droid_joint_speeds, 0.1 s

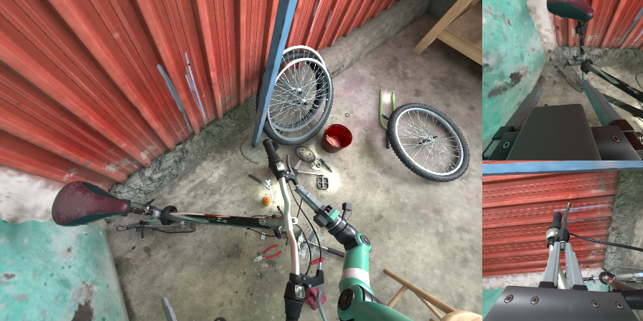R joints 62 -5 58 -85 82 -27, 310 -275 637, 95 32 -1, -6 17 -98, 10. L joints 25 -54 135 -1 -31 2, 163 279 674, 68 33 -66, 44 -90 0, 80. Torso joints 196. Base. Camera 251 -23 1326, 33 -15 -93, -41 -91 0

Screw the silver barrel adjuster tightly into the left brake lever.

[0.00, 0.00, 0.00, 0.00, 0.00, 0.00, 1.00, 0.00, 0.00, 0.00, 0.00, 0.00, 0.00, 0.00, 0.000, 0.000, 0.000, 0.00]
